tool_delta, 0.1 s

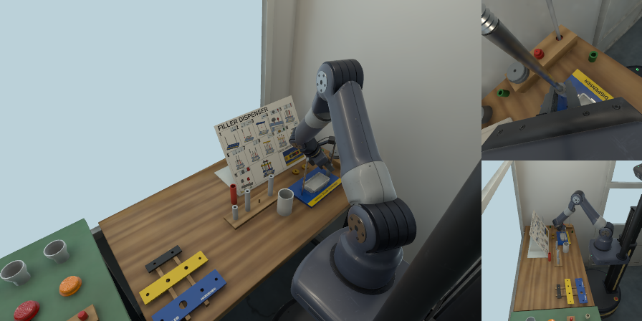R 355 716 861, 66 74 11, 16 0 -99, 18. Base. Camera 778, -2 62 79, 100 3 0

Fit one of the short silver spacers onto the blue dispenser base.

R499501500500500500516 B500500500
